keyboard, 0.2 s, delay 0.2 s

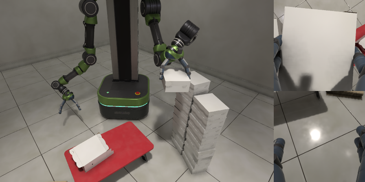R -534 855 1049, 23 63 -74, -94 -5 -34, 126, tips 0 -75 146, 12 74 147, -12 74 147. L 184 395 743, 1 87 -49, -100 -1 -2, 116, tips 0 66 146, 12 -67 147, -12 -67 147. Camera 1093, 0 54 84, 100 0 0

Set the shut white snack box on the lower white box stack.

L> d42 f4 s6 q3 x15
